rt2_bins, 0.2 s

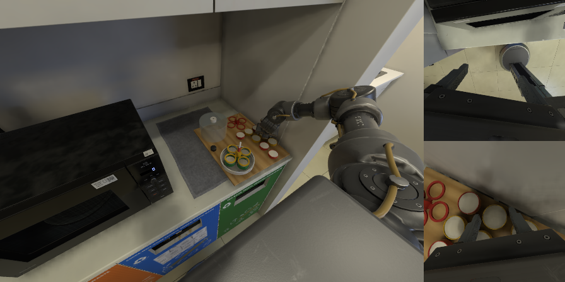R 516 -660 958, 36 -46 -81, -79 -61 0, 62. L 350 330 1313, 0 0 -100, -34 -94 0, 110. Base. Head -32 46. Camera 118 -43 1583, 59 -37 -72, -53 -85 0

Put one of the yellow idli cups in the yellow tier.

0 128 128 128 127 127 128 145 128 128 128 128 128 128 0 128 128 128 128 128
